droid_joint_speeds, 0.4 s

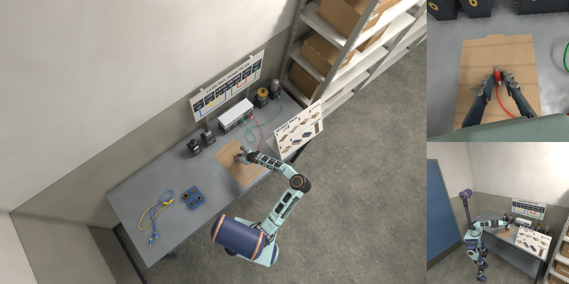R joints 28 67 60 106 -67 26 -10, 538 263 907, 16 49 -86, 95 -32 0, 29. Torso joints 431. Base. Camera -80 149 2737, 35 16 -92, 30 -95 -6

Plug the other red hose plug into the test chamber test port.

[0.01, 0.02, 0.02, -0.01, 0.01, 0.02, -0.04, 1.00, 0.002, 0.000, 0.000, 0.000]
